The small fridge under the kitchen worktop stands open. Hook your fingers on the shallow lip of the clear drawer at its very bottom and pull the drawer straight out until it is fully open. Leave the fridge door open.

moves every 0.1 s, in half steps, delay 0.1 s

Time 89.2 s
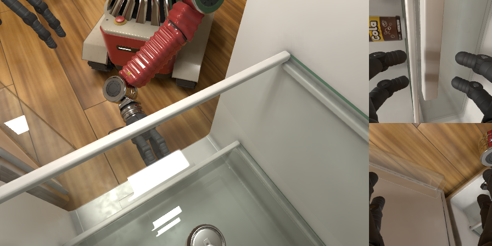C559 R419575351500600500598500479126t518426647i518574647m482574647r482426647e355536398 L493634297551526418486597522055t518536636i518465636m482465636r482536636e513569389

L526500460t500498498i500501498m500501498r500499498
L522496467t500497496i500500499m500500499r500499499
L515494478t500496500i500506499m500506499r500493499
L509490486t500501501i500501499m500501499r500499499
L506486492t500499498i500504497m500504497r500497497
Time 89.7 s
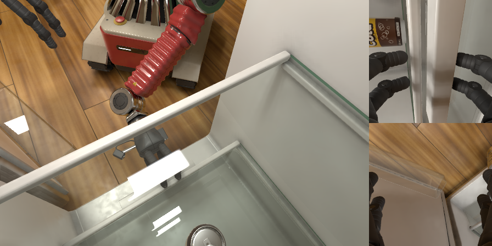C559 R419575351500600500598500479126t518426647i518574647m482574647r482426647e355536398 L498633289551526418486597522048t518532634i518468634m482468634r482531634e512567385

L503486497t500498497i500502497m500502497r500498497
L501486501t500495497i500504498m500504498r500495498
L497490505t500493499r500496499
L494494511t500492499i500505499m500505499r500496499
L488498519i500505499m500505499r500494499
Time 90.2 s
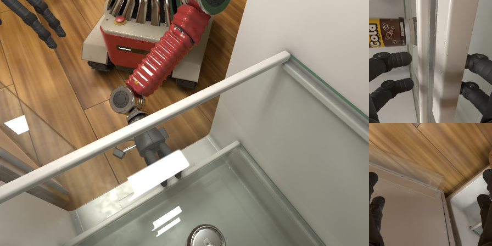C559 R419575351500600500598500479126t518426647i518574647m482574647r482426647e355536398 L498631290551526418486597522040t518528631i518472631m482472631r482529631e515567385

L480498529i500505500m500505500
L471496545500500500500i500504500m500504500r500494499
L458496561t500500497i500502499m500502499r500495497
L450496577t500492495i500512495m500512495r500484492
L449496578t500486492i500520489m500520489r500476486
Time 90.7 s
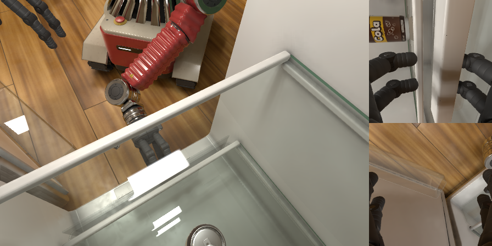C559 R419575351500600500598500479126t518426647i518574647m482574647r482426647e355536398 L493632298551524418487597520032t518526631i518478630m482478630r482526632e514569389

L450494579t500485493i500519490m500519490r500476487
L447492582t500490495i500510496m500510496r500484492
L446490583t500497501i500500504m500500504r500492499
L447490579t500500502i500495506m500495506r500496500
L452490572t500501502i500494506m500494506r500498501
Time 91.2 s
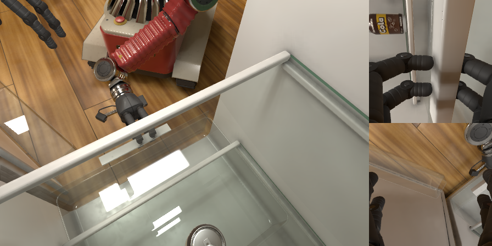C559 R419575351500600500598500479126t518426647i518574647m482574647r482426647e355536398 L481632318551525418486597521004t518514628i518494624m482494624r482513627e511573400

L455490567t500501501i500494504m500494504r500499501e484504530
L464492556t500501500i500495503m500495503r500500501e487502522
L471492545t500501500i500495502m500496502
L480494531m500496501r500500501
L486494523i500497501
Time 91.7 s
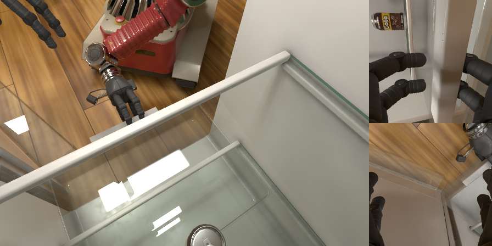C559 R419575351500600500598500479126t518426647i518574647m482574647r482426647e355536398 L473632331551524418487597520016t518518630i518487629m482487629r482516630e507574407

hold
Lt500500499i500498500m500498500r500500501
Lt500500499
L495496507i500499500
hold
Li500499501m500499501
L495504510t500503504i500494505m500495505r500505504
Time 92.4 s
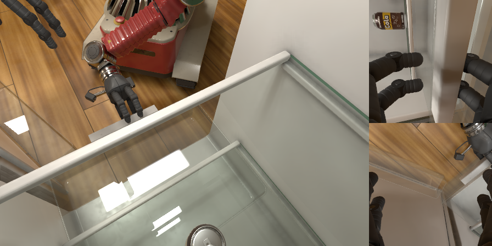C559 R419575351500600500598500479126t518426647i518574647m482574647r482426647e355536398 L472632332551524418487597520020t519519631i518484630m482483630r482517630e506574408

L494512511t500515512i500485511m500486511r500517512
L494514511t500523514i500475515m500475515r500524514
L497508505t500522511i500480511m500480511r500525512
L499506501t500516505i500484506m500483506r500521507
L500506500t500507502i500492502r500516504
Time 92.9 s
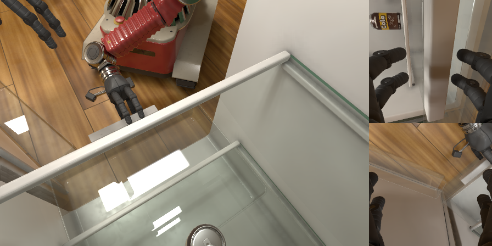C559 R419575351500600500598500479126t518426647i518574647m482574647r482426647e355536398 L471634334551525418486597521066t519542646i518460645m482461645r482540645e504573409

L499504501t500502500m500495501r500508502
L498504504r500499499
Lr500495499
L497498505
L489496515501500501500
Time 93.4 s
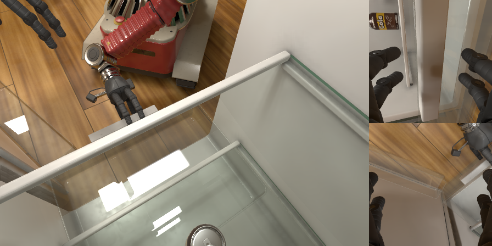C559 R419575351500600500598500479126t518426647i518574647m482574647r482426647e355536398 L470636334551525418486597521076t519546647i518455647m482454647r482547647e502573409

L481494530504500502500
L474484542508500506500
L469472552514500509500
L469452552519500512500
L473436545522500513500
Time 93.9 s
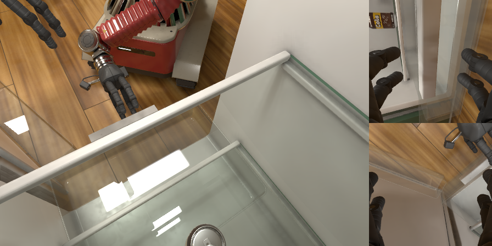C559 R419575351500600500598500479126t518426647i518574647m482574647r482426647e355536398 L464633344549534420481594529075t519546647i518455647m482454647r482546647e503574414

L480426534522500513500
L483422526520500514500e524508518
L491430516518500511500
L495444510512500508500
L498466504507498505500
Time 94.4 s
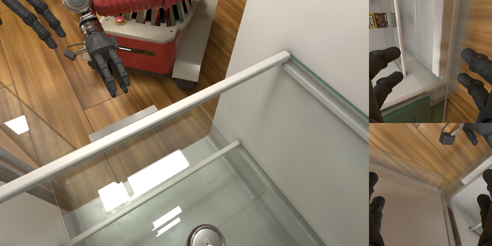C559 R419575351500600500598500479126t518426647i518574647m482574647r482426647e355536398 L460616351544554428472584546075t519546647i518455647m482454647r482546647e511577421

L499484501
hold
hold
hold
hold
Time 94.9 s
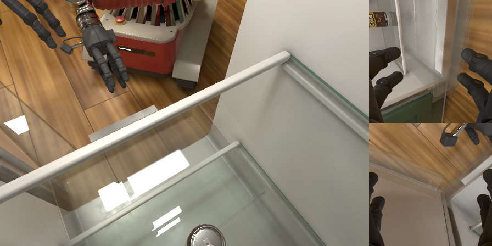C559 R419575351500600500598500479126t518426647i518574647m482574647r482426647e355536398 L460614352544556430470583547075t519546647i518455647m482454647r482546647e511577422

hold
hold
hold
hold
hold
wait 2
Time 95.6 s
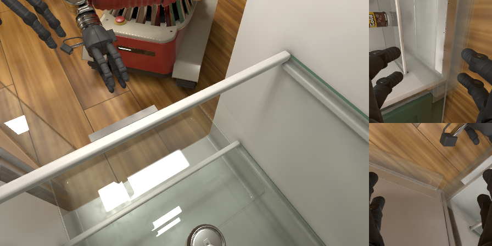C559 R419575351500600500598500479126t518426647i518574647m482574647r482426647e355536398 L460614352544556429470583547075t519546647i518455647m482454647r482546647e511577421

hold
hold
hold
hold
hold
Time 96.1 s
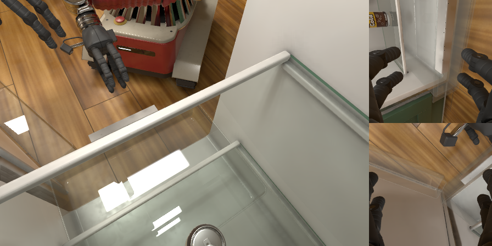C559 R419575351500600500598500479126t518426647i518574647m482574647r482426647e355536398 L460614352544556429470583547075t519546647i518455647m482454647r482546647e511577421

done
